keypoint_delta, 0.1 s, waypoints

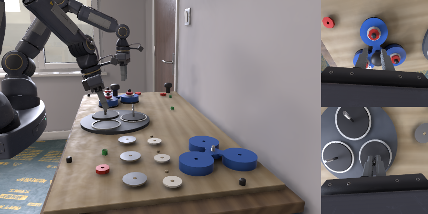R -199 258 935, 29 95 7, 24 0 -97, 6. L -183 217 1330, 0 100 -1, -9 -1 -100, 30. Base. Camera 358, 0 27 96, 100 0 0

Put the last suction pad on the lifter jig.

R500509499502500495499500506 L500500501 B500500500
